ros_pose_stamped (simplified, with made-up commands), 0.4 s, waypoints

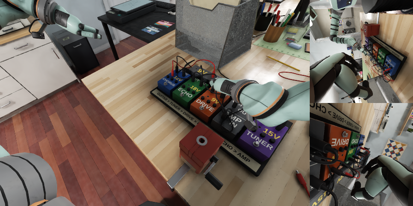R 597 20 138, 85 -9 -52, 10 99 0, 14, tips 14 21 91, 14 58 91, 5 36 62. L 498 426 300, 73 -23 -64, 29 96 -1, 20, tips 13 -17 91, 14 -62 92, 5 -37 62. Base. Head 28 38. Camera 188 42 484, 53 36 -76, 45 -89 -11
right_pose: {position: {x: 0.5967, y: 0.0198, z: 0.1378}, orientation: {x: 0.044, y: 0.870, z: -0.027, w: 0.491}}
right_gripper: {position: 0.0140}
right_thumb: {thumb_x: 0.0140, thumb_y: 0.0207, thumb_z: 0.0907}
right_index: {index_x: 0.0141, index_y: 0.0582, index_z: 0.0913}
right_middle: {middle_x: 0.0052, middle_y: 0.0363, middle_z: 0.0621}
left_pose: {position: {x: 0.4977, y: 0.4262, z: 0.3000}, orientation: {x: 0.134, y: 0.897, z: -0.066, w: 0.417}}
left_gripper: {position: 0.0198}
left_thumb: {thumb_x: 0.0134, thumb_y: -0.0167, thumb_z: 0.0908}
left_index: {index_x: 0.0137, index_y: -0.0616, index_z: 0.0916}
left_middle: {middle_x: 0.0052, middle_y: -0.0367, middle_z: 0.0624}
base: {forward: 0.0000, left: 0.0000, turn_left: 0.000}
head: {pan: 0.482, tilt: 0.668}

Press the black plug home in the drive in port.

right_pose: {position: {x: 0.5992, y: 0.0194, z: 0.0942}, orientation: {x: 0.044, y: 0.870, z: -0.027, w: 0.491}}
right_gripper: {position: 0.0143}
right_thumb: {thumb_x: 0.0141, thumb_y: 0.0206, thumb_z: 0.0907}
right_index: {index_x: 0.0137, index_y: 0.0583, index_z: 0.0913}
right_middle: {middle_x: 0.0053, middle_y: 0.0363, middle_z: 0.0622}
left_pose: {position: {x: 0.4976, y: 0.4262, z: 0.3001}, orientation: {x: 0.134, y: 0.896, z: -0.066, w: 0.418}}
left_gripper: {position: 0.0194}
left_thumb: {thumb_x: 0.0132, thumb_y: -0.0166, thumb_z: 0.0908}
left_index: {index_x: 0.0136, index_y: -0.0616, index_z: 0.0916}
left_middle: {middle_x: 0.0052, middle_y: -0.0367, middle_z: 0.0625}
base: {forward: -0.0002, left: -0.0001, turn_left: 0.000}
